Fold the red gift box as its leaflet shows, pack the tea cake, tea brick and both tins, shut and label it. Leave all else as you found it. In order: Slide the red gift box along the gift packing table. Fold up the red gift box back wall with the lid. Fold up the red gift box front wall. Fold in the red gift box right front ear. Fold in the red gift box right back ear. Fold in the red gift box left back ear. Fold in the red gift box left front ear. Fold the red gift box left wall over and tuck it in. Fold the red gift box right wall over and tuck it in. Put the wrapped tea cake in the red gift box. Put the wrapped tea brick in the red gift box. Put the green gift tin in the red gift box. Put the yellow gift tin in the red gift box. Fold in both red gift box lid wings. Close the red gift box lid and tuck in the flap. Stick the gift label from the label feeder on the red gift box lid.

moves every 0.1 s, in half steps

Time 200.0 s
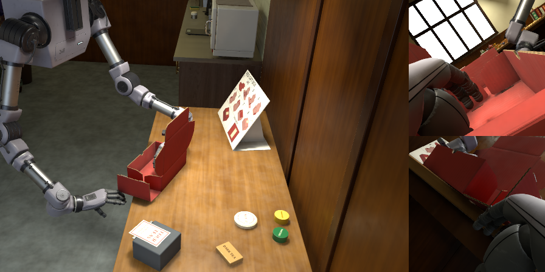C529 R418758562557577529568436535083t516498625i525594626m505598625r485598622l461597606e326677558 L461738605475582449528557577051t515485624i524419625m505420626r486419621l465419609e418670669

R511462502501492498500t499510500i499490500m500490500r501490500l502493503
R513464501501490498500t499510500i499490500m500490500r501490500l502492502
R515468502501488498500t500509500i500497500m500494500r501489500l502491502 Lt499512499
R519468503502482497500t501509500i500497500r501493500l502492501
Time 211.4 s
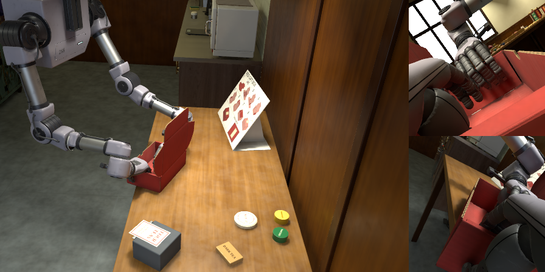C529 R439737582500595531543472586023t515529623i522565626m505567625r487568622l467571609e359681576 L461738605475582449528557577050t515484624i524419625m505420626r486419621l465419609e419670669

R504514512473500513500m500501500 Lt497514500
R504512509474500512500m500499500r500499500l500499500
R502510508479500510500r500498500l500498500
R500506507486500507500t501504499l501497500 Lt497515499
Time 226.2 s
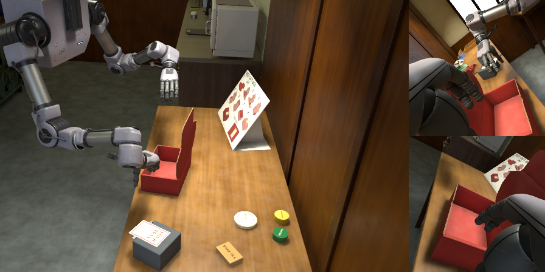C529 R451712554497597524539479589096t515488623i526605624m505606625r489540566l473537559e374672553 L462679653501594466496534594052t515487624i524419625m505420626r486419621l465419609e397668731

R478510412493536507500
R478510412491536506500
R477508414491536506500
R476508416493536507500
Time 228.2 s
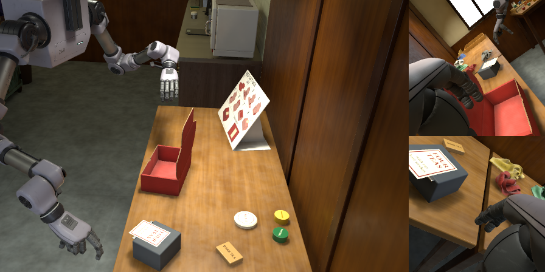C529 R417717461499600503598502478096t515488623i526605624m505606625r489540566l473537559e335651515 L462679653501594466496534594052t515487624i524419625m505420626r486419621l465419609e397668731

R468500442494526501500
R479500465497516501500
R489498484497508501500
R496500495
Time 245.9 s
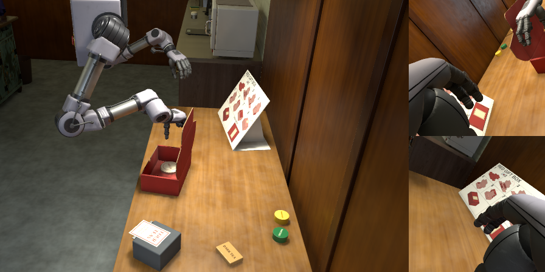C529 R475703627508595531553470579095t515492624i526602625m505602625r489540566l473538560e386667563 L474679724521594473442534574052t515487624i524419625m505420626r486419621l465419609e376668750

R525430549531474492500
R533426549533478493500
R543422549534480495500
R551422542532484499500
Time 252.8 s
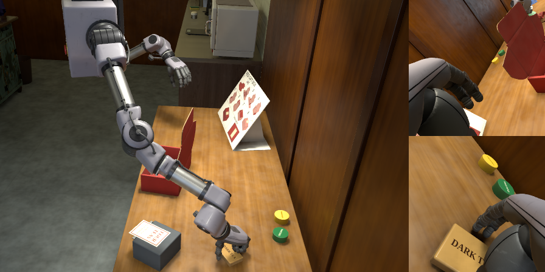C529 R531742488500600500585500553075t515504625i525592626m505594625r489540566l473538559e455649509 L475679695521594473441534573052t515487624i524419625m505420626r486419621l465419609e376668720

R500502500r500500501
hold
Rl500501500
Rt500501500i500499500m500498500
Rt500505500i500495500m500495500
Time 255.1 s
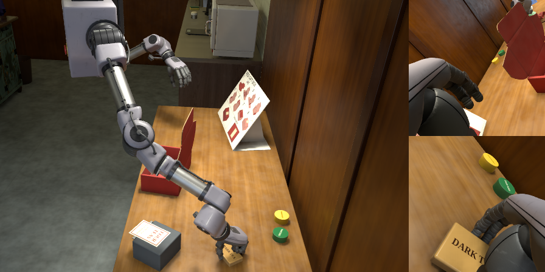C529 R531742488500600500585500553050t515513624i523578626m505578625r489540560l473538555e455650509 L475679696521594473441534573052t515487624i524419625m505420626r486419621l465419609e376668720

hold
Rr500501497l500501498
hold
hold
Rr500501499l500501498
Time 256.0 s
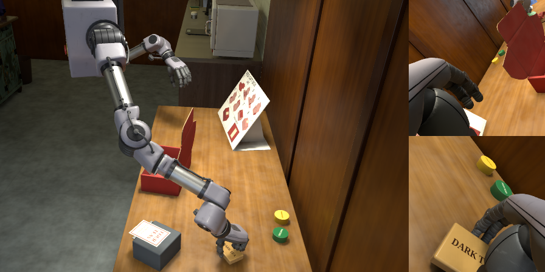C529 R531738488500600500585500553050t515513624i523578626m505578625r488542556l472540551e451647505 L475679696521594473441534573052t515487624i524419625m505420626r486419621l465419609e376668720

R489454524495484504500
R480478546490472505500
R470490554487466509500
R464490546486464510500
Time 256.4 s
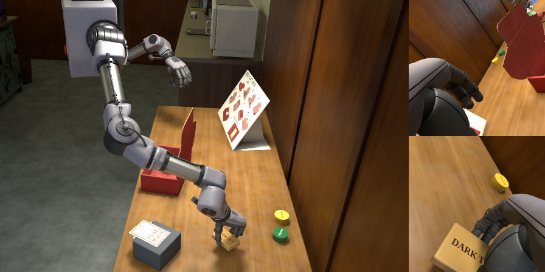C529 R527731495496600493574507567050t515513624i523578626m505578625r488543555l472540550e444641498 L475679696521594473441534573052t515487624i524419625m505420626r486419621l465419609e376668720

R460488534487466513500
R457488530486468515500
R455488526484468514500
R450488523483468515500
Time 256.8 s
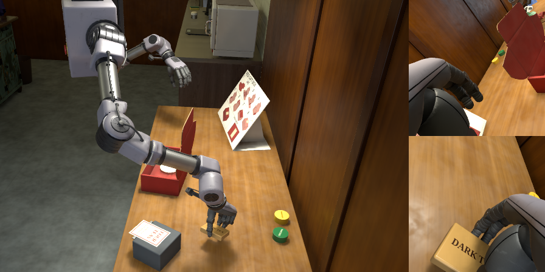C529 R517729501490597480554522581050t515513624i523578626m505578625r488543555l472540550e440637494 L475679696521594473441534573052t515487624i524419625m505420626r486419621l465419609e376668720

R449488517483470515500
R448488514483470515500
R445486515484468518500
R445486512484470518500
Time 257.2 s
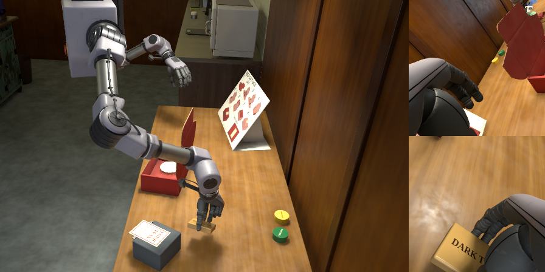C529 R506726504486593465531538587050t515513624i523578626m505578625r488543555l472540550e438631491 L475679696521594473441534573052t515487624i524419625m505420626r486419621l465419609e376668720

R444486514482470517500
R439486513482470517500
R437486517483468515500
R435484520483468515500
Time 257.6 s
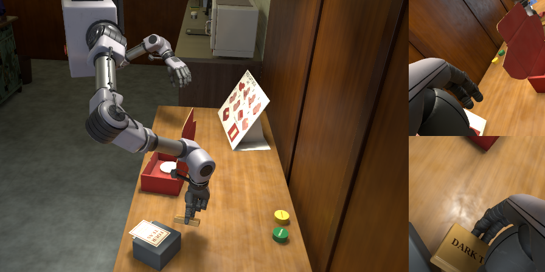C529 R493723507485585450506552585050t515513624i523578626m505578625r488543555l472540550e437625488 L475679696521594473441534573052t515487624i524419625m505420626r486419621l465419609e376668720

R426486531488468516500
R419486545490468515500
R415488559498472511500
R417492570507478507500
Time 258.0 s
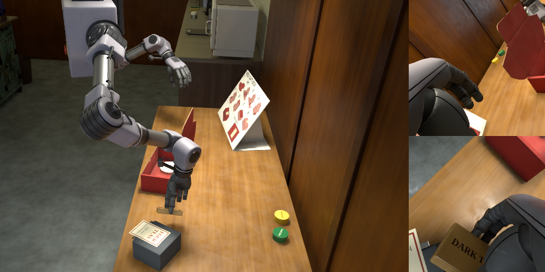C529 R477720515490580441482557580050t515513624i523578626m505578625r488543555l472540550e434622487 L475679696521594473441534573052t515487624i524419625m505420626r486419621l465419609e376668720

R423494579514484504500
R433494586519492500500
R440492590523498498500
R451490592527504496500
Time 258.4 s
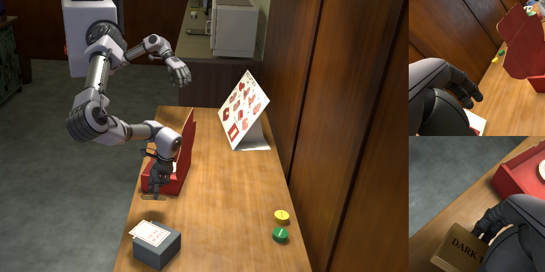C529 R462719533495587451475546585050t515513624i523578626m505578625r488543555l472540550e423627488 L475679696521594473441534573052t515487624i524419625m505420626r486419621l465419609e376668720

R464488598529510492500
R475486603530516491500
R491488596530520491500
R506488591529524488500
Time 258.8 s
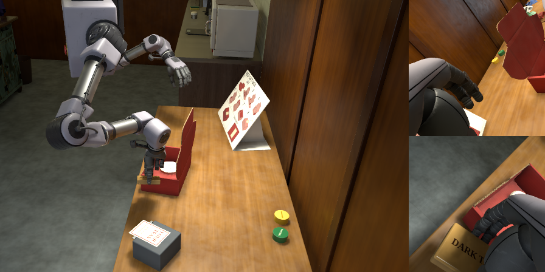C529 R456716555497596471487528595050t515513624i523578626m505578625r488543555l472540550e405640496 L475679696521594473441534573052t515487624i524419625m505420626r486419621l465419609e376668720

R521492589526526488500
R530494590525528490500
R537496595526528493500
R540498590524526496500
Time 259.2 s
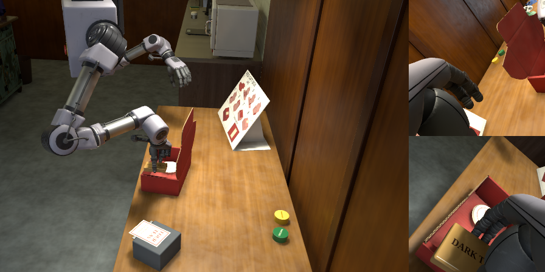C529 R462715575500600490508510599050t515513624i523578626m505578625r488543555l472540550e392659518 L475679696521594473441534573052t515487624i524419625m505420626r486419621l465419609e376668720

R529498559515516498500
Rt500516498m500493499
hold
R499500497
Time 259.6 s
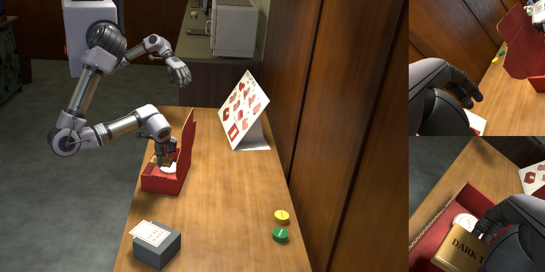C529 R466715583500600497515503599050t514513624i523578626m505578625r488543555l472540550e391666529 L475679695521594473441534573052t515487624i524419625m505420626r486419621l465419609e376668720

hold
R501500503
R507500514503504499500
R513498527507506500500
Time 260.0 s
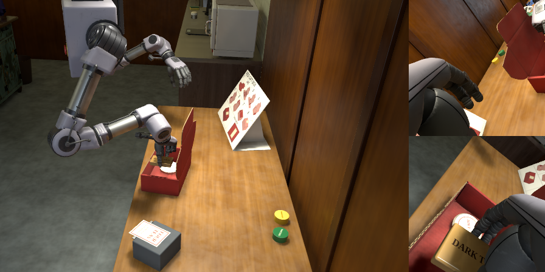C529 R466715584500600498516502599050t514513624i523578626m505578625r488543555l472540550e390667532 L475679695521594473441534573052t515487624i524419625m505420626r486419621l465419609e376668720

R511498524
hold
R500500500t502516498
hold
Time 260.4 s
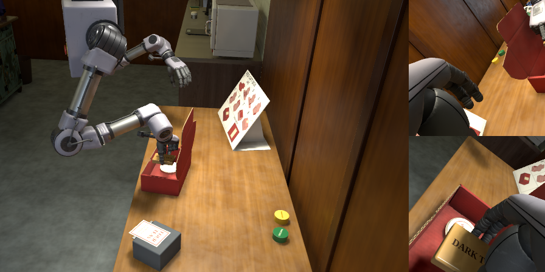C529 R468715587500600500518500598050t514513624i523578626m505578626r488543555l472540550e391669536 L475679695521594473441534573052t515487624i524419625m505420626r486419621l465419609e376668720

hold
R500520500
R499542497
R498562499
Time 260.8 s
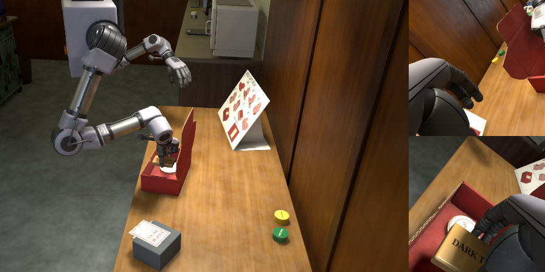C529 R467719587500600500518500598050t514513624i523578626m505578626r488543555l472540550e390669537 L475679696521594473441534573052t515487624i524419625m505420626r486419621l465419609e376668720

R500572500
R500574500
R500570500
R500556500
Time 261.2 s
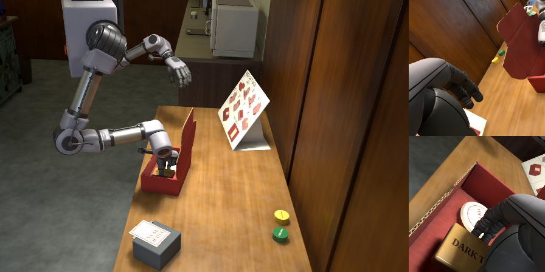C529 R467733587500600500518500598050t514513624i523578626m505578626r488543555l472540550e390671542 L475679696521594473441534573052t515487624i524419625m505420626r486419621l465419609e376668720

R500542500t503516498
R500526500
R500516500
hold
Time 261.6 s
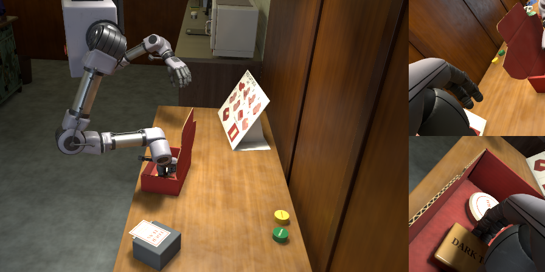C529 R467741587500600500518500598050t516513624i523578626m505578625r488543555l472540550e391672544 L475679696521594473441534573052t515487624i524419625m505420626r486419621l465419609e376668720

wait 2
R500500500t500508499i500496499m500496499
Rt499500500i500499500m500499500
Rt500499500i500501500m500501500
hold
Rt501500500i500501500m500502500
Rt500499500i500502500
Rt500496500i500505500m500505500r500500501
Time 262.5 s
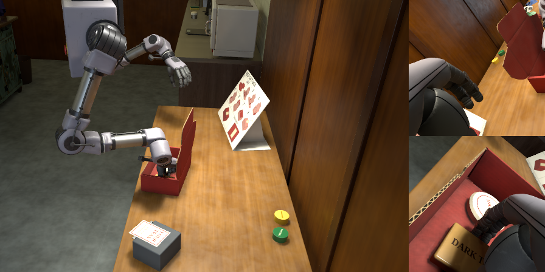C529 R467741587500600500518500598054t516510624i523580626m505580626r488543555l472540550e391672544 L475679696521594473441534573052t515487624i524419625m505420626r486419621l465419609e376668720

Rt500494500i501507500m500507500r500498505l500499504
Rt499496500r500497506l500499505
Rt499499500r500498507l500499505
Rr500500506l500499504
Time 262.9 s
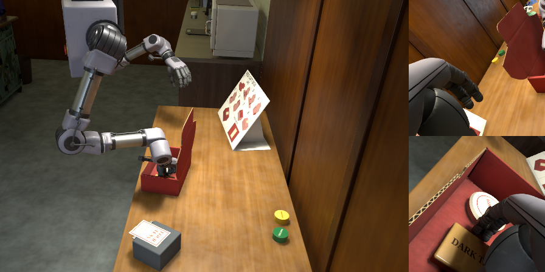C529 R467741587500600500518500598066t515505624i524587626m505587626r489540562l473539555e391672544 L475679696521594473441534573052t515487624i524419625m505420626r486419621l465419609e376668720

Rt500501500r500500504l500499504
Rl500499503
Rr500500501l500499502
hold
hold
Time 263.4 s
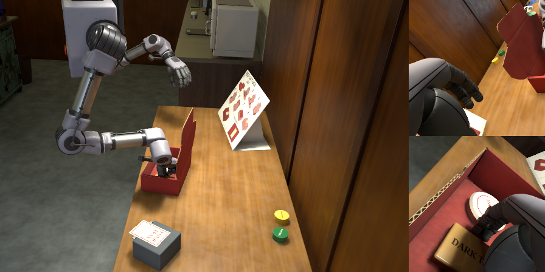C529 R467741587500600500518500598065t515506624i524587626m505587626r489540566l473538559e391672544 L475679696521594473441534573052t515487624i524419625m505420626r486419621l465419609e376668720

R500494500
R500484500
R500468500
R500450500
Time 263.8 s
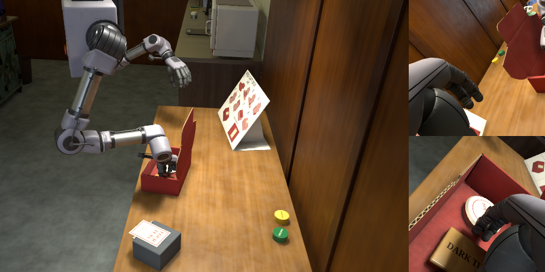C529 R468736587500600500518500598065t515506624i524587626m505587626r489540566l473538559e390672543 L475679696521594473441534573052t515487624i524419625m505420626r486419621l465419609e376668720

R500434500
R500428500
R491426492497496508500
R472436477491488518500
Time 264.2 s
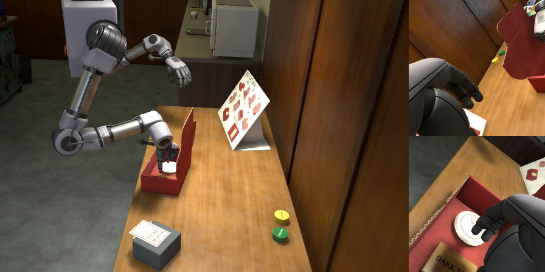C529 R466721586497600498516502599065t515506624i524587626m505587626r489540566l473538559e390670538 L475679696521594473441534573052t515487624i524419625m505420626r486419621l465419609e376668720

R460446462486484526500
R457458451480484528500
R461470442474486526500
R465478435471490524500
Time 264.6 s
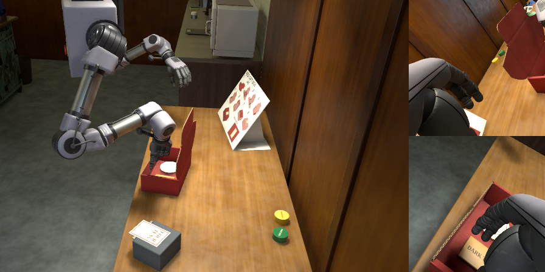C529 R457713574480596481503520598066t515506624i524587626m505587626r489540566l473538559e396666525 L475679696521594473441534573052t515487624i524419625m505420626r486419621l465419609e376668720

R473486431467494522500
R479490425467496519500
R486494422463500517500
R491496421463502514500
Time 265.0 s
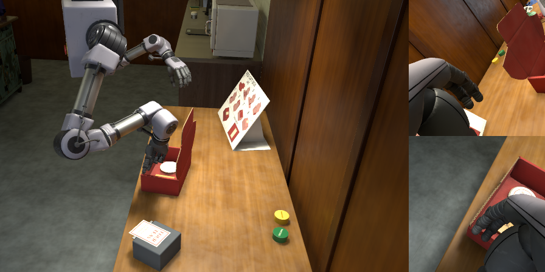C529 R452710557468585457498544590066t515506624i524587626m505587626r489540566l473538559e402660515 L475679695521594473441534573052t515487624i524419625m505420626r486419621l465419609e376668720

R496498421462506511500
R503498421464508508500
R508500420463510505500
R513502420463512502500
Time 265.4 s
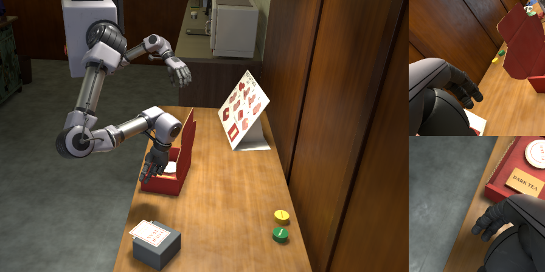C529 R453709540460569439500566575066t515506624i524587626m505587626r489540566l473538559e407654507 L475679695521594473441534573052t515487624i524419625m505420626r486419621l465419609e376668720

R516502427465514499500
R522502429464514496500
R528502430467516493500
R533504438469518490500
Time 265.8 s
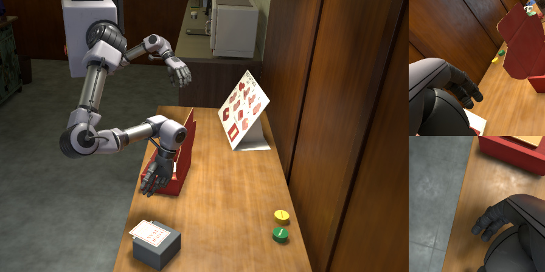C529 R457709526455555430509581558066t515506624i524587626m505587626r489540566l473538559e412650502 L475679696521594473441534573052t515487624i524419625m505420626r486419621l465419609e376668720

R538504441472520484500
R542504449476522482500
R548502455478522479500
R550502466482522476500
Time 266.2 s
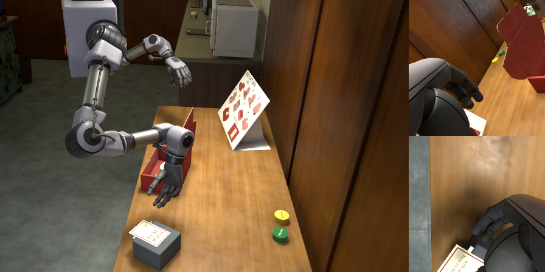C529 R467710514449547428530588537066t515506624i524587626m505587626r489540566l473538559e418647499 L475679695521594473441534573052t515487624i524419625m505420626r486419621l465419609e376668720

R554504475486524474500
R557504482489526472500
R560502488494524472500
R562502492497524472500
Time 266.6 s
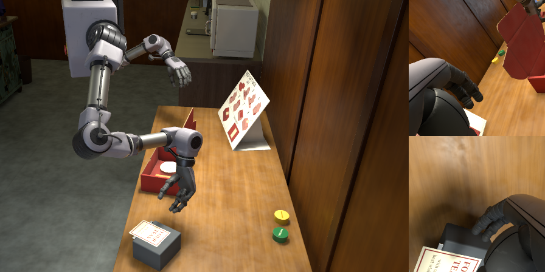C529 R479711511446553435552582524066t515506624i524587626m505587626r489540566l473538559e423647499 L475679696521594473441534573052t515487624i524419625m505420626r486419621l465419609e376668720

R562502497499524471500
R562502499501524469500
R561502501502524471500
R563502502504524472500
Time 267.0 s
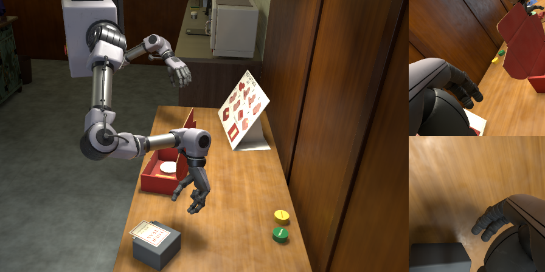C529 R490712511447563444570570514066t515506624i524587626m505587626r489540566l473538559e427649500 L475679696521594473441534573052t515487624i524419625m505420626r486419621l465419609e376668720

R565500502507526471500
R564500503507526471500
R565500502507524471500
R565500502508524472500
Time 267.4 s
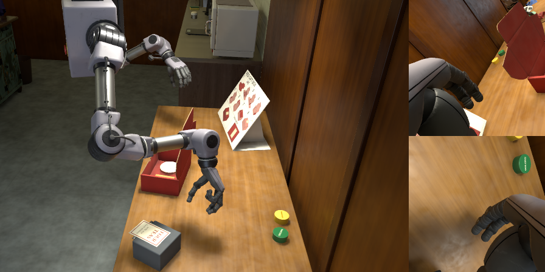C529 R506712512453578458585552501066t515506624i524587626m505587626r489540566l473538559e432651502 L475679696521594473441534573052t515487624i524419625m505420626r486419621l465419609e376668720

R568498498508526472500
R569498496510526473500
R552498497507518478500
R524498499503508488500
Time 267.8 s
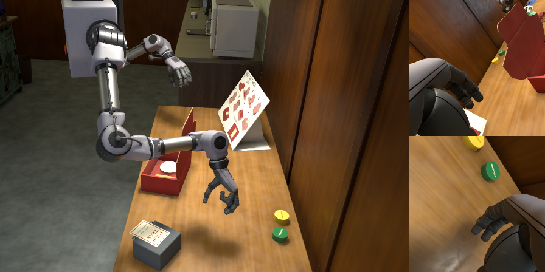C529 R519712512461587470592537489066t515506624i524587626m505587626r489540566l473538559e437653505 L475679696521594473441534573052t515487624i524419625m505420626r486419621l465419609e376668720

R504500500
R500502500500500500500
hold
hold
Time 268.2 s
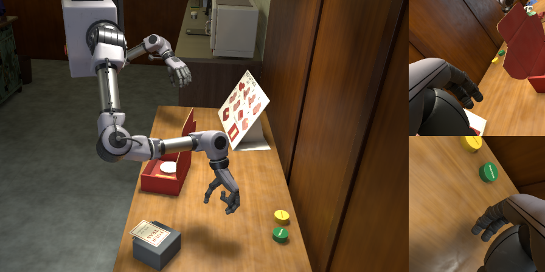C529 R519712512462587470592537489066t515506624i524587626m505587626r489540566l473538559e437653505 L475679696521594473441534573052t515487624i524419625m505420626r486419621l465419609e376668720

R527498496505510489500
R555498492508522479500
R569496489510526473500
R568498486510526473500
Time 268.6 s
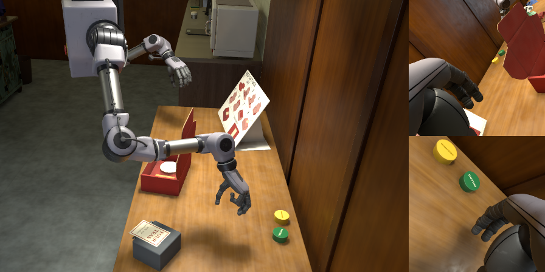C529 R531712510472594481594524477066t515506624i524587626m505587626r489540566l473538559e440655508 L475679696521594473441534573052t515487624i524419625m505420626r486419621l465419609e376668720

R566502483511528476500
R565502480511528476500
R564504477509528475500
R563510472509528475500
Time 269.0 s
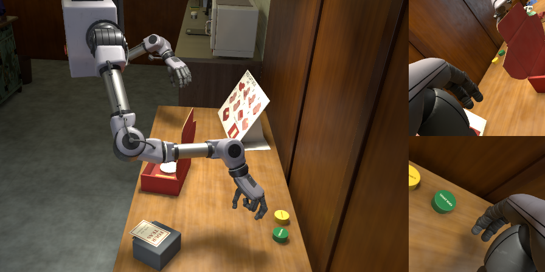C529 R545713506485599493590511459066t515506624i524587626m505587626r489540566l473538559e447658513 L475679695521594473441534573052t515487624i524419625m505420626r486419621l465419609e376668720

R561516468508530477500
R558520466507530478500
R544520471505524482500
R528518478503516488500
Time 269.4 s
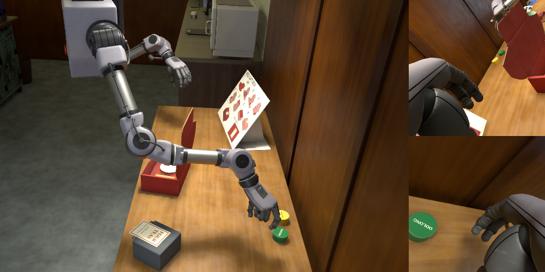C529 R556716501497600500583502444065t515506624i524587626m505587626r489540566l473538559e454660520 L475679696521594473441534573052t515487624i524419625m505420626r486419621l465419609e376668720

R512510489500508496500
hold
R500502500
hold
